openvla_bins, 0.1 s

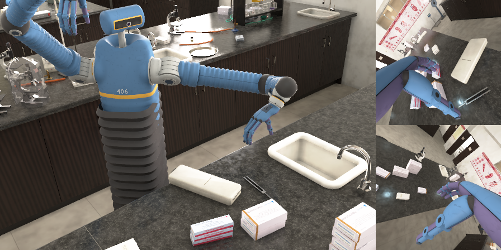R -371 -343 1318, 5 87 49, -14 49 -86, 116, tips 15 -27 139, 23 111 142, 6 111 142, -11 111 137. L 303 50 1620, -3 89 45, 85 -21 47, 116, tips 15 27 139, 23 -111 142, 6 -111 142, -11 -112 137. Camera 1125, -5 -87 -49

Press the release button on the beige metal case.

128 129 128 128 128 128 255 128 128 128 128 128 128 128 128 128 128 128 128 128 128 128 128 128 128 255 128 128 128 128 128 128 128 128 128 128 128 128
